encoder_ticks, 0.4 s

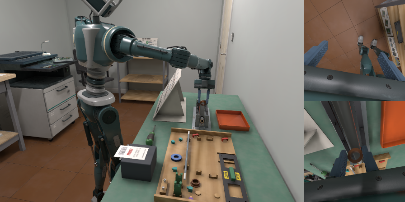R joints 70 67 -84 83 -105 97 -21, 404 -490 112, -30 -24 -92, 62 -78 0, 33. L joints -31 114 31 121 107 -78 42, 368 327 268, 0 0 -100, 0 -100 0, 110. Torso joints 510. Base. Camera -510 -1179 532, 58 73 -35, 78 -62 -1
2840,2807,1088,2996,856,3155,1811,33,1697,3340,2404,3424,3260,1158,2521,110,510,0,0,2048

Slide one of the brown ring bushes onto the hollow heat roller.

2870,2771,1044,2970,852,3168,1814,0,1699,3340,2405,3423,3262,1156,2520,110,509,0,0,2048
